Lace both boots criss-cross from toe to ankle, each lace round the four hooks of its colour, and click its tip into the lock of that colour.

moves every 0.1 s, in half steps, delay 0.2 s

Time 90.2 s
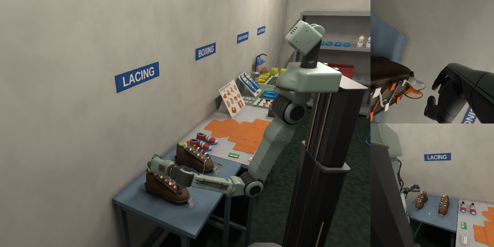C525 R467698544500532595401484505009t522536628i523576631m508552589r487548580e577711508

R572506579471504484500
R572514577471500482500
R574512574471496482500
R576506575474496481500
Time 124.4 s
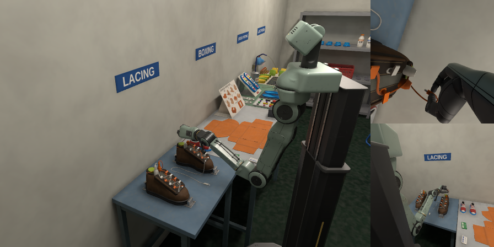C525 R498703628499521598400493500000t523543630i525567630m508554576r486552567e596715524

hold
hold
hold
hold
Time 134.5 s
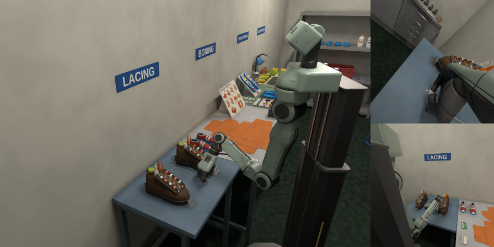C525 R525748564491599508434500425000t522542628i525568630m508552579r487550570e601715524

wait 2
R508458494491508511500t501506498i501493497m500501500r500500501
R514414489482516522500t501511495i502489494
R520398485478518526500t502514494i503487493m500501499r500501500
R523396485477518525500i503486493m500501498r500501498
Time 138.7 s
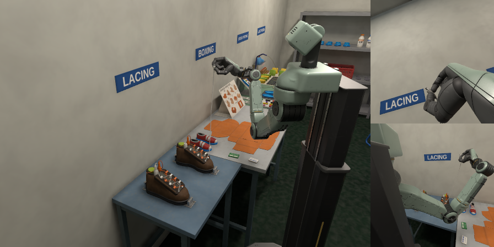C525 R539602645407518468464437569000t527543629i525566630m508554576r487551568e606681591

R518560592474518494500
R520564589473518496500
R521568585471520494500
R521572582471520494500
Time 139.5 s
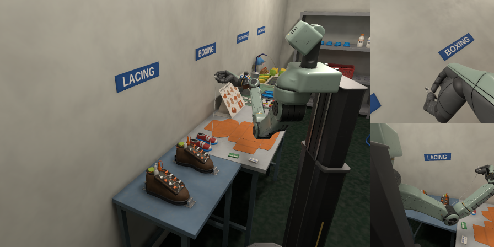C525 R547631684402513485482475595000t527544629i526567630m508554576r487551568e609681591

R488580575471518494500i498486490
R478580575471520497500
R469578573473520496500
R462574572474520494500i503487492
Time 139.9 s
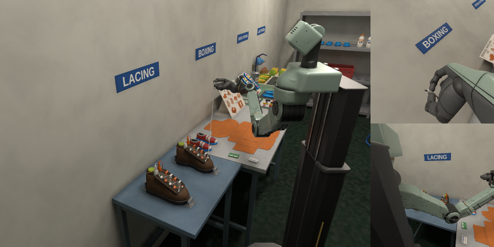C525 R545648701401513495494497600000t525543629i525567630m508554576r487551568e607678594

R455572571477522494500
R451570569479526494500
R448564563484526495500
R446558559487526494500
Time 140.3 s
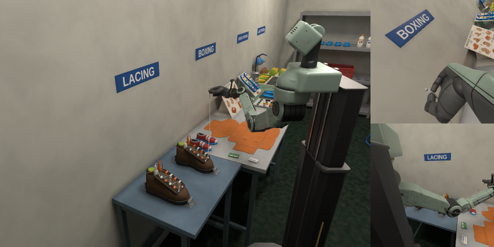C525 R536664718402516507509515598000t525543629i525567630m508554576r487551568e600670599

R445546551491526492500
R443534541498526490500
R442528536500524490500
R457518524501518493500
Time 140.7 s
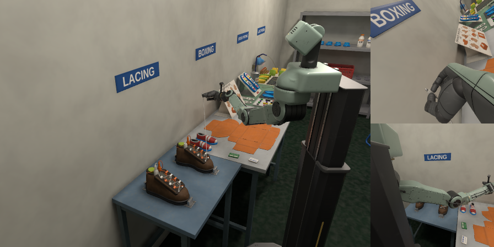C525 R525675730405521523527521594000t525543629i525567630m508554576r487551568e590661603

R481506510
Rt500510496i502489493r500501499
Rt500506498i501493495m500500499
Rt500505498i501494496
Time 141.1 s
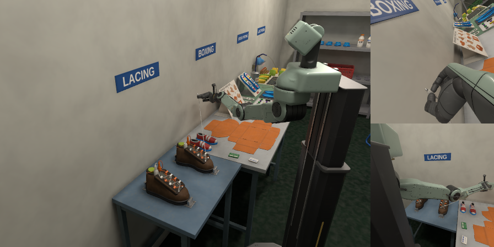C525 R520677733408524530535520592000t525543629i525567630m508554576r487552568e585655604

hold
R492490494500498500500
R477462481503494503500
R466438469506490502500
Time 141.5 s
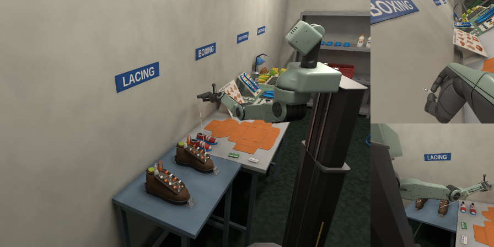C525 R519676733407524529534520592000t524543629i525567630m508554575r487552567e585656604

R472428459507488504500i502493495m500500501
R482428452507488504500t500507497i502492495
R489428447510486503500t500509496i502490494
R488420441513486503500t500510495i502489493
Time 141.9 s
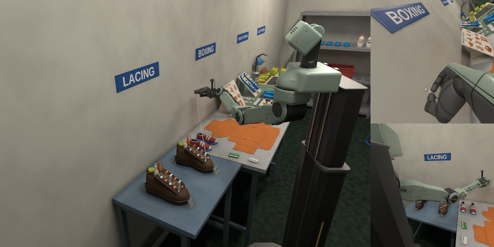C525 R513662724405521523527516595000t524543629i525567630m508554576r487552567e584664600

R488418433516486503500t500512494i502488492
R484418425517488501500t501513493i503486491
R484422422517490501500
R481426420520492501500
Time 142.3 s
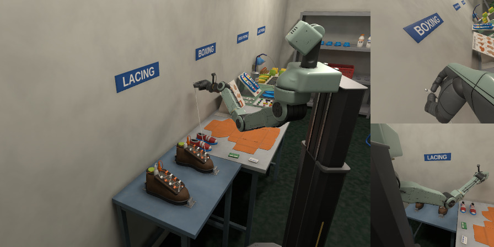C525 R510644710403518517518505598000t524543629i525567630m508554576r487552567e584672594

R477432417520494501500
R476436413520494501500
R477440409522496502500
R476446406522496502500
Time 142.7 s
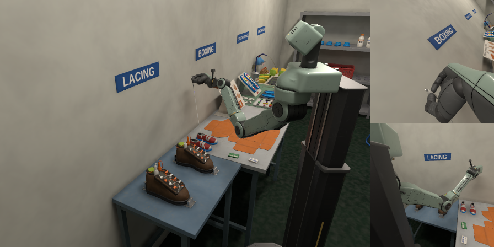C525 R505629692403516516515490598000t524543629i525567630m508554576r487552567e582679588

R477452401522496502500
R480458398520498504500
R483462398520498504500
R487464396522498505500t500513494
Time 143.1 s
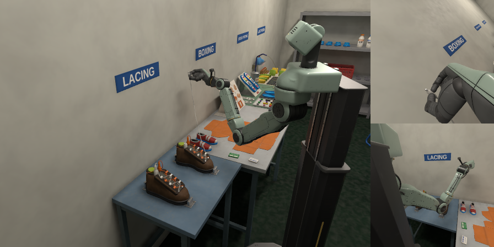C525 R501618670402512518514475596000t524543629i525567630m508554576r487552567e578686579

R491466394521498506500
R494470394519498508500
R495474392521498509500
R496478391522498508500
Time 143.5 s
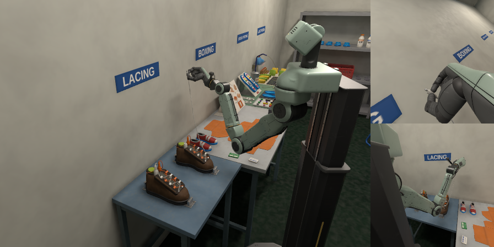C525 R498610647402505519516461591000t524543629i525567630m508554576r487552567e576694568

R499480391522498508500
R501484392521496509500
R503490392521496512500
R505494390521496512500
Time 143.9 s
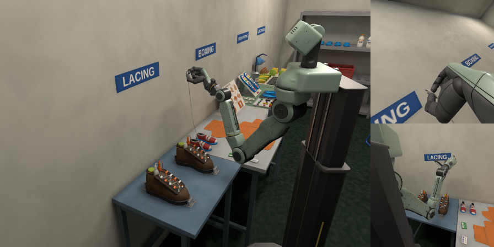C525 R498605623402496519518448584000t524543629i525567630m508554576r487552567e576701556

R505498390522496511500
R506502391524496512500
R506508391523494513500
R506514391523492513500
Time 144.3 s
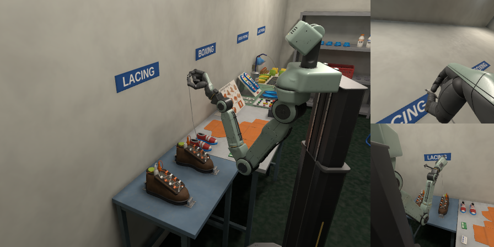C525 R499604599402485516522437574000t524543629i525567630m508554576r487552567e581709540

R502522393522492511500
R498530395522492508500
R493538398520490504500
R486546401518488500500
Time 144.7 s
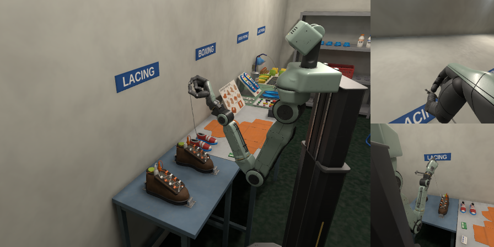C525 R500608575403476508524427564000t524543629i525567630m508554576r487552567e592714525

R480552404515488494500
R473558410510488488500t499513494
R466564415507488482500
R461568419508490478500
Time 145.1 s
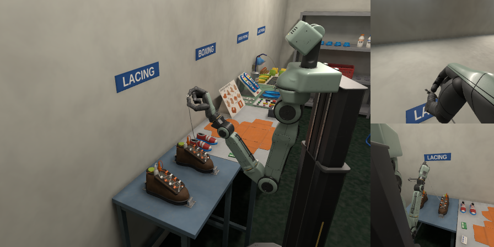C525 R497618555402479499516420558000t524543629i525567630m508554576r487552567e604716516

R456572425507490475500
R448576434504490473500
R442578442503492471500
R434580451503494471500
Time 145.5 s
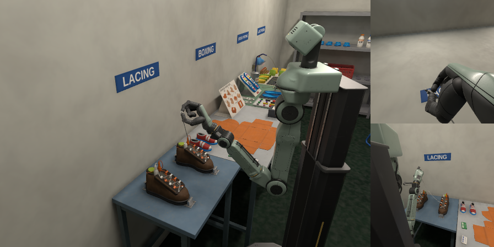C525 R487634539400497492498417555000t523543629i525567630m508554576r487552567e610716514

R428580465501496470500
R422578478501500470500
R418574490500502472500
R413570502499502473500
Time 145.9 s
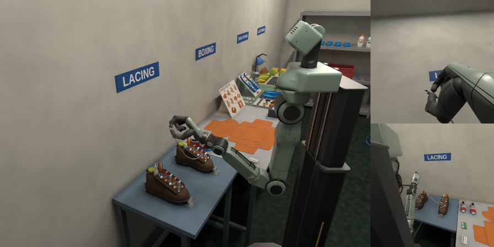C525 R472651531402518490480419554000t523543629i525567631m508554576r487552567e605716515

R410566512500504474500
R411564517500506474500
R410560522499506473500
R407558525497506475500
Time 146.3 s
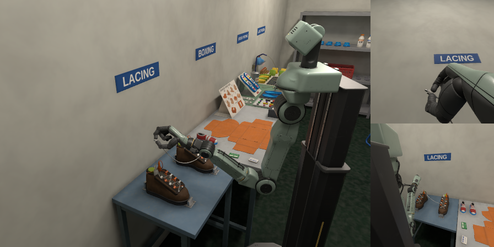C525 R453667534407536493466424556000t523543629i525567631m508554576r487552567e592715516

R406554529498506477500
R408552533496506476500
R407542541495508475500
R409526552493510477500
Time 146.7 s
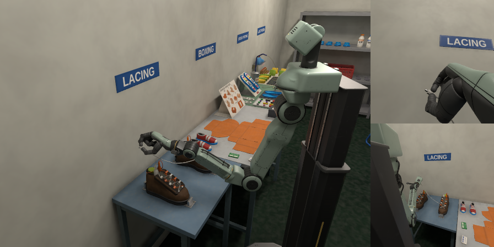C525 R433679540415552495456433559000t523543629i525567631m508554576r487552567e574710519

R428514550494508482500
R464506528
Rt499512494i503485489
Rt499511495i503486490
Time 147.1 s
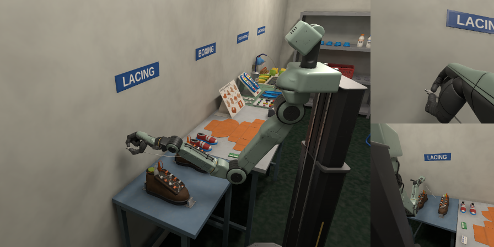C525 R419684549421562497451441564000t523543629i525567631m508554576r487552567e559703522

Rt499506498i502490493m500500499
Rt499504499i500492495
R497500503
R504470524497504503500
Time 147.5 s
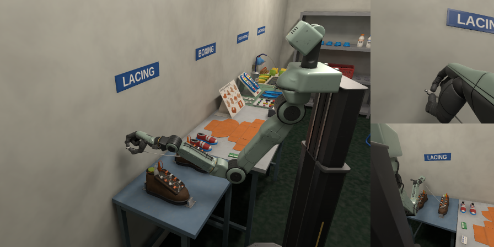C525 R419684549421562497451441564000t522543629i526567631m508554575r487552567e559702522

R512434546495508506500
R525416554494508508500m500500501
R536414550495508512500
R544414547496508515500
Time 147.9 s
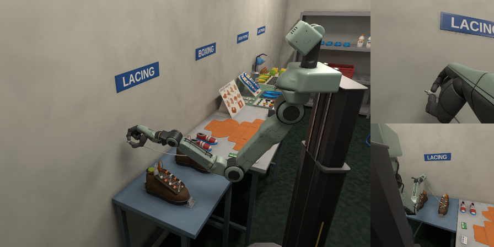C525 R422672557419558499456441568000t522543629i525567631m508554575r487552567e557701525

R550418546497506513500t500506497i502491494
R552420547497506513500t500508497i502490493
R552424553497508513500t500505498i502492495
R556430558495508512500
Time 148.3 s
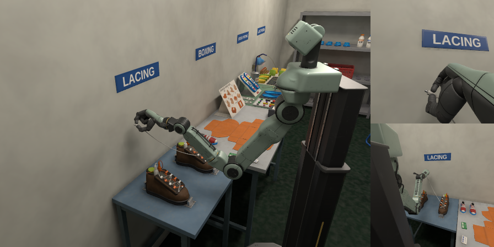C525 R433653568413550501466439572000t522543629i525567631m508554576r487552567e558701529

R557436562494508511500i502492494
R561440565494508511500
R562444566495510509500
R565450566495510509500i501493495
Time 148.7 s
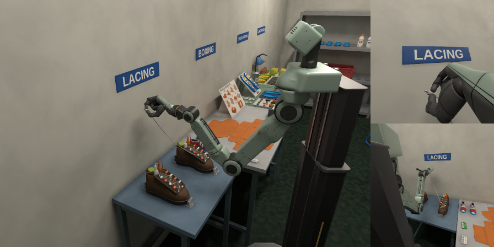C525 R446638582409542505476440576000t522543629i525567630m508554576r487552567e559700536

R569454567495508509500
R573458565495508509500
R577462563495510509500
R581466561495510509500
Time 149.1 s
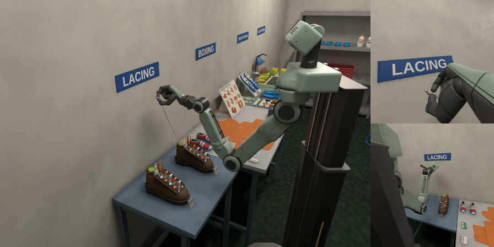C525 R461627596407536509485441580000t522543629i525567630m508554576r487552567e562699544

R584470558495510509500
R585474557495512509500i502492495
R588476557496512507500
R588480557495510506500
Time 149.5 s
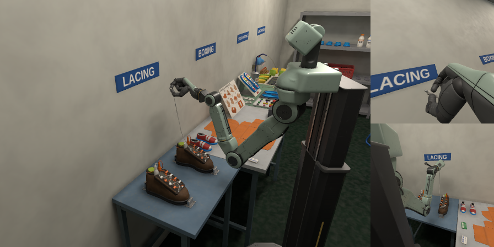C525 R480620610406530516496444582000t522543629i525567630m508554576r487552567e568699551

R588484557495512506500
R589490555495512506500
R589496555495512506500
R590502558493514505500
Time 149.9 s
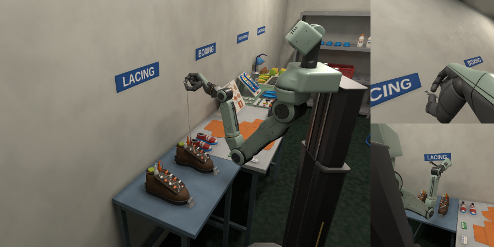C525 R500616622406526523506447584000t522543629i525567630m508554576r487552567e576700558

R590508558492514504500
R586516560490512502500
R581524561487512503500
R577532563486514501500
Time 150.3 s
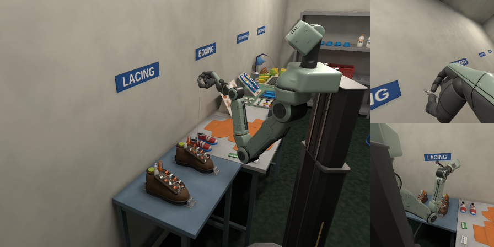C525 R520618635408524530516452586000t522543629i525567630m508554576r487552567e586701562

R572538567484514500500
R565546569484512500500t501505498
R557554570482510500500
R550562572482510500500t501507498i502491494
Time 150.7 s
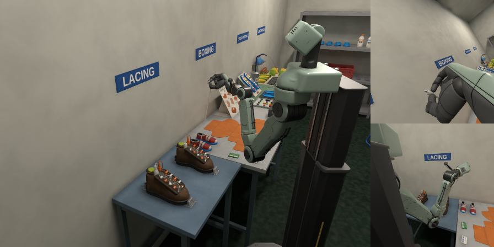C525 R537627650410527535524463590000t522543629i525567630m508554576r487552567e595702564

R543566571480508499500t501509497i502489493
R533572571479506501500t501510496i502488492
R523574573477506502500t501511495i501487491
R509576574477506502500t500512494i500486490
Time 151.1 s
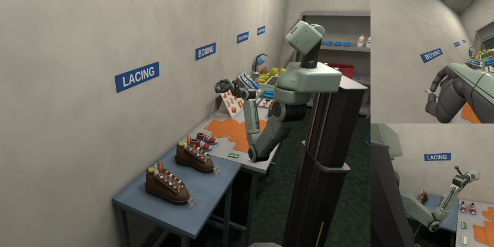C525 R547642666412532535529477593000t523543629i528567630m508554576r487552567e600702565

R496576574477504502500t501513494
R482574573479502504500
R467572571479500504500t503512494
R451568569479500504500
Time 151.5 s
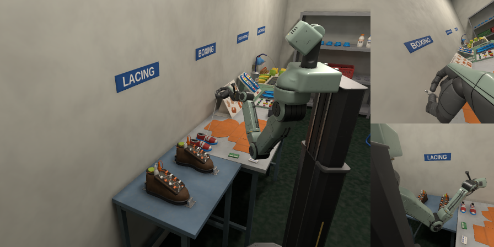C525 R547659682412535531531494595000t522543629i527567630m508554576r487552567e601699570

R440564564481500505500
R432558561483500502500
R426552559484500500500
R420546556487500500500
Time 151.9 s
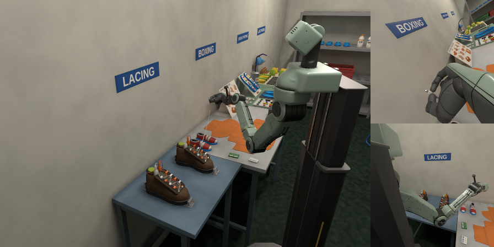C525 R535674697410536524530510595000t522543629i527567630m508554576r487552567e596693578

R419542552490502500500
R412530544493502499500
R402516534
R427502520500500500500
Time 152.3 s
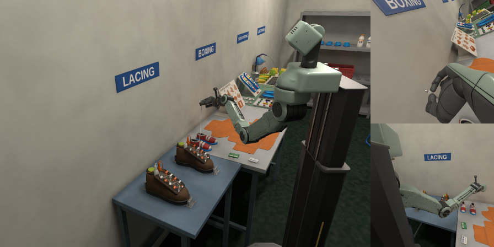C525 R518683709410538521529519594000t522543629i527567630m508554576r487552567e587681587

R468498505
hold
Rt502508497i500490493m500500499
Rt502505498i500493495
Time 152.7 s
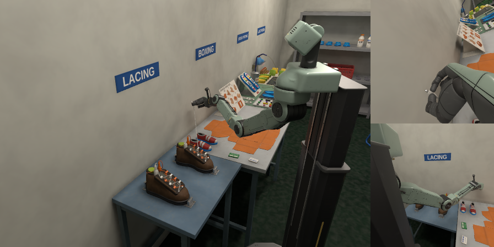C525 R509684712410538521529519594000t522543629i527567630m508554576r487552567e582676590

hold
R497498500i501493496
R497498500
R497498500
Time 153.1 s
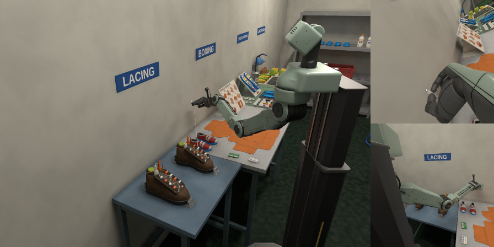C525 R508684712410538521529519594000t523543629i525567630m508554575r487552567e582676590

hold
hold
hold
hold
R484462479506494502500
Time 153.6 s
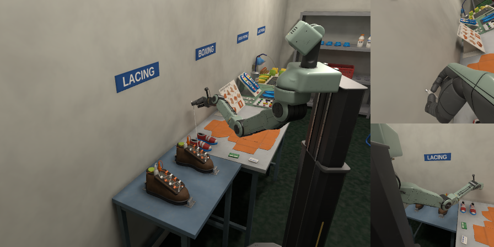C525 R508684712410538521529519594000t523542629i525567630m508554575r487552567e582676591

R466426457513490506500
R470414442516488508500t501507497i502492495m500500501
R484416435516488508500t501509496i502491494
R490416430519488508500t501510495i502489493
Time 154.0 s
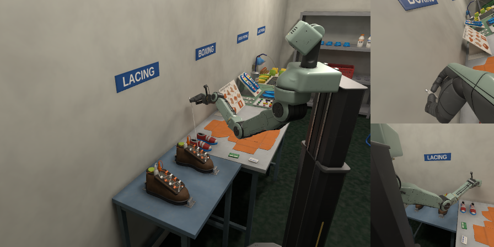C525 R503671704407533518523512597000t523543629i525567630m508554575r487552567e581679587

R490420427519486508500t501511495i502488492
R484426422519486505500t502513494i503487491
R480432417519486505500i503486491
R480438411519486505500
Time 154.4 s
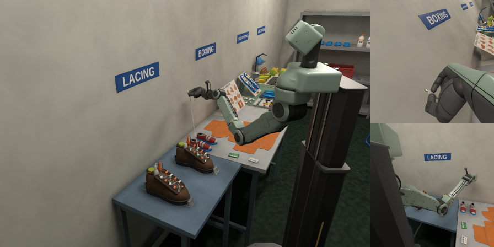C525 R500653688405527514515498599000t523543629i525567630m508554576r487552567e581686581

R479444408519486505500
R479450405519486505500
R483456401519486505500
R487462399517486504500
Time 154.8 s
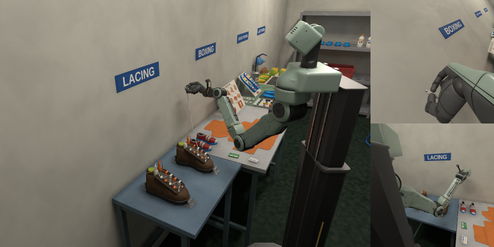C525 R495640668403522509506484599000t523543629i526567630m508554576r487552567e580691573

R491466397516486505500
R495470395516486505500
R498474392516486505500
R501478392515486504500
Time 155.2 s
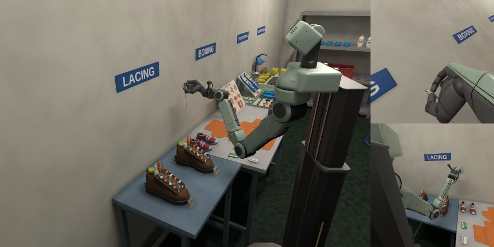C525 R492632645402518503497471596000t523543629i526567630m508554576r487552567e580698564

R501484392513486503500
R501488392513486503500
R502492390513486503500
R502500390512484502500
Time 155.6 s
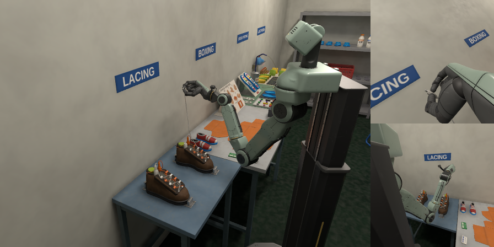C525 R492628620401516496490461591000t523543629i526567630m508554576r487552567e582704554

R499506391510484500500
R495516392508484499500
R492524396507484498500
R490534399507482495500
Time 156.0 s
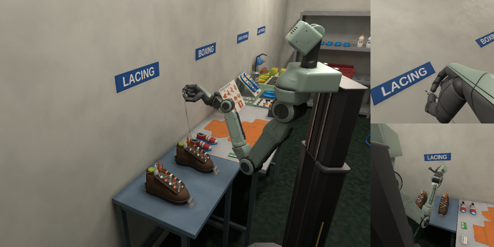C525 R492629596402516487481454587000t523543629i526567630m508554576r487552567e585709542

R485542402504482493500
R479550408503484490500
R474558412503484487500
R469564421503484484500
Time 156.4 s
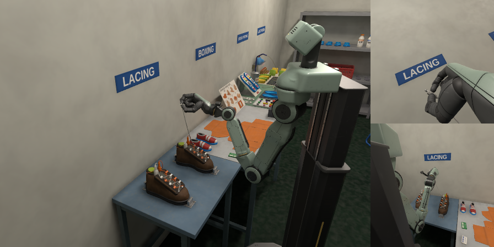C525 R488638574405522477469452582000t523543629i526567630m508554576r487552567e591713531

R465572430504486483500
R457576439502486481500
R451578447504488480500t501512495i501488492
R442580460505492478500t501513494i502486491
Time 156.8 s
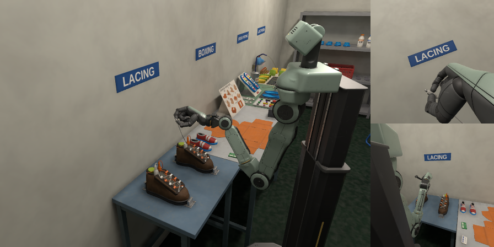C525 R480654557412534468454455577000t523543629i526567630m508554576r487552567e595715523

R433580474506494479500
R425574490506496479500
R418568505506498479500
R414560520508500481500
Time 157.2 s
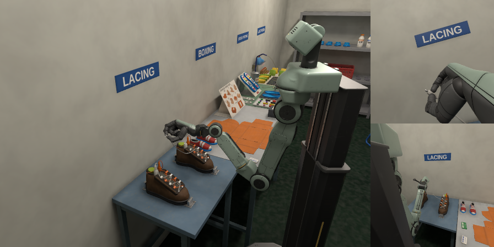C525 R466673551420549465444460573000t523543629i525567630m508554576r487552567e591714523

R411554530510504482500
R410546540511506483500
R411538549511506483500
R415522560513508485500
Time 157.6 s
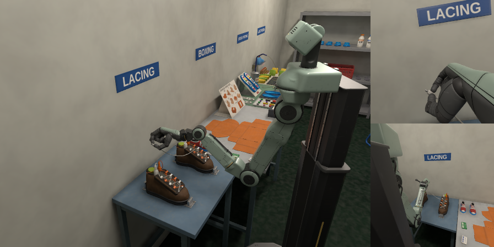C525 R447686557428562469439464571000t523543629i525567630m508554576r487552567e576710528

R424508564515508484500
R455500543510506490500
R486496517
R502496504503502500500
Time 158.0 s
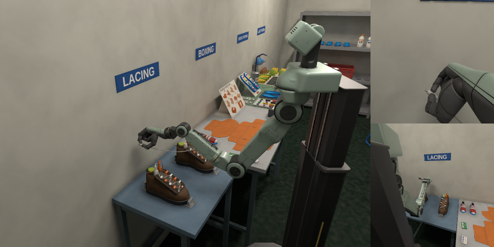C525 R432690569434572478438465570000t523543629i525567630m508554576r487552567e561702534

hold
hold
hold
hold
